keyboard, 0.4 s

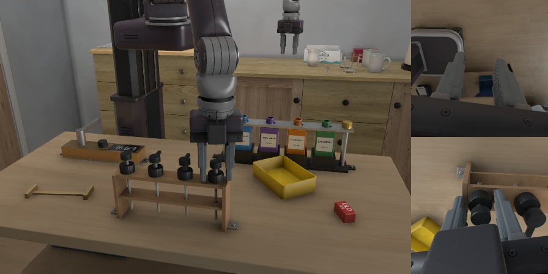R 15 333 636, -1 100 1, -100 -1 -1, 39. L 341 250 1550, 0 100 0, 90 0 -45, 39. Base. Camera 453, -1 38 93, 100 2 0

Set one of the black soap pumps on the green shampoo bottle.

R> f1 s1
